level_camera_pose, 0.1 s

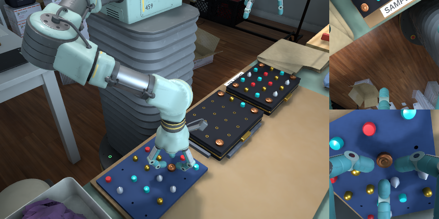R 22 602 478, 0 100 0, -10 0 -100, 30, tips 0 -23 132, 20 12 133, -20 12 133. L 354 356 1014, 0 100 0, -70 0 -72, 142, tips 0 82 147, 71 -41 147, -71 -41 147. Base. Camera 661, 0 64 76, 100 -1 0
R506651369500600500490500400030t500500500i500500500m500500500 L588589504500600500430500428142t500500500i500500500m500500500 B500500500

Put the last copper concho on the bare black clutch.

R506655370t500501500
